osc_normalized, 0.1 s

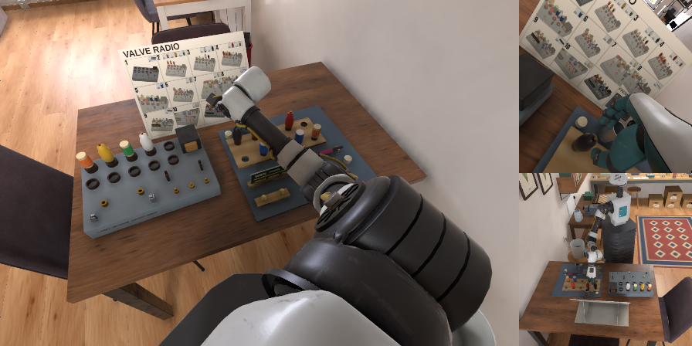R 519 -494 125, 0 0 -100, 90 -43 0, 37, tips 15 20 124, 24 72 126, 6 73 125, -10 40 66, -22 39 59. Base. Head -49 53. Camera 55 -61 698, 37 -45 -81, -75 -66 2

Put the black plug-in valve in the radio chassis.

[0.001, 0.001, -0.017, 0.000, 0.000, 0.000, 0.23, 0.000, 0.000, 0.000, 0.000, 0.000, 0.000, 0.000, 0.000, 0.000, 0.000, 0.000, 0.000, 0.000, 0.000, 0.000, 0.000, 0.000, 0.000, 0.000, 0.000]
